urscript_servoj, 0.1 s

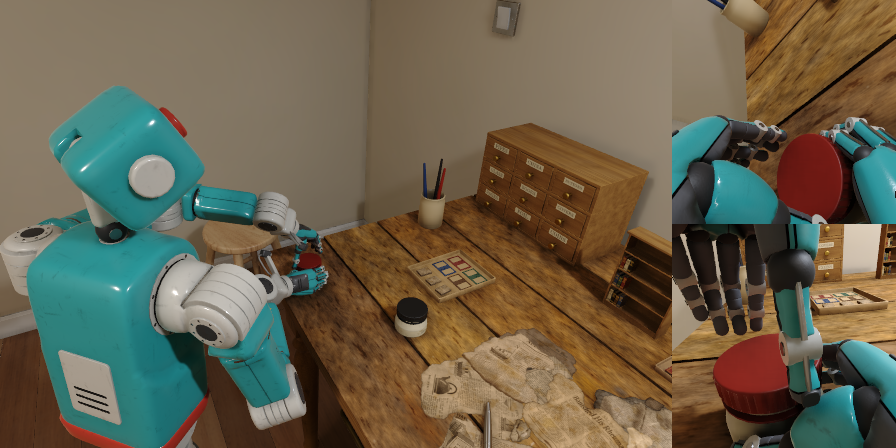R joints 13 12 -32 111 -48 -69 127, 410 -111 781, 85 23 -48, 33 -94 13, 51, tips 10 2 82, 15 62 83, 3 63 83, -8 63 81, -18 59 72. L joints 94 -2 -95 75 54 -66 63, 407 -112 823, 0 1 -100, -92 39 1, 63, tips 10 6 82, 14 -67 83, 3 -68 83, -9 -68 80, -18 -67 68. Torso joints 252. Camera -308 -426 1403, 80 28 -54, 32 -95 -1
servoj([0.2273, 0.2139, -0.5580, 1.9354, -0.8401, -1.1984, 2.2225]) # right
rq_move(49) # right
set_thumb([0.010, 0.002, 0.082]) # right
set_index([0.015, 0.062, 0.083]) # right
set_middle([0.003, 0.063, 0.083]) # right
set_ring([-0.008, 0.063, 0.081]) # right
set_little([-0.018, 0.059, 0.072]) # right
servoj([1.6337, -0.0379, -1.6500, 1.3128, 0.9433, -1.1498, 1.1046]) # left
rq_move(1) # left
set_thumb([0.010, 0.006, 0.082]) # left
set_index([0.014, -0.067, 0.083]) # left
set_middle([0.003, -0.068, 0.083]) # left
set_ring([-0.009, -0.068, 0.080]) # left
set_little([-0.018, -0.067, 0.068]) # left
set_torso([0.252])

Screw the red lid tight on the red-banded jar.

servoj([0.2292, 0.2135, -0.5584, 1.9347, -0.8385, -1.2003, 2.2189]) # right
rq_move(110) # right
set_thumb([0.013, 0.049, 0.062]) # right
set_index([0.014, 0.033, 0.079]) # right
set_middle([0.003, 0.049, 0.081]) # right
set_ring([-0.008, 0.055, 0.081]) # right
servoj([1.5868, -0.1546, -1.6211, 1.2099, 0.8300, -1.3745, 1.4223]) # left
rq_move(0) # left
set_thumb([0.010, 0.007, 0.082]) # left
set_little([-0.018, -0.066, 0.069]) # left
set_torso([0.251])
